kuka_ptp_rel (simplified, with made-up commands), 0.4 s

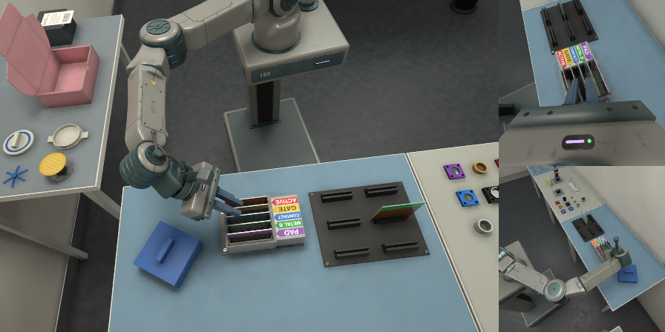R joints 69 86 92 65 134 -80 -74, 637 -259 139, 26 64 -72, 92 -38 -1, 13. Torso joints 551. Camera 889 -252 777, -48 7 -88, 23 97 -5

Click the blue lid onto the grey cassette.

PTP_REL {A1 8.66, A2 -4.41, A3 -4.90, A4 12.16, A5 -5.45, A6 23.65, A7 26.35}
GRIP(50.5)
